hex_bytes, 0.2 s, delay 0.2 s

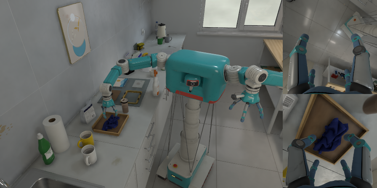R -278 895 1197, 0 100 0, 88 0 -47, 93, tips 0 -53 123, 53 0 123, 0 53 123, -53 0 124. L 499 646 827, 0 100 0, -82 0 57, 126, tips 0 73 123, 73 0 123, 0 -73 123, -73 0 123. Base. Camera 1852, -3 53 85, 100 5 0

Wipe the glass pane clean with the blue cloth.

7FF8069508008008005B58008008007DD8007FF8007DD8008238007FF800800800800800800000800800800800800800800800800800800800800800800
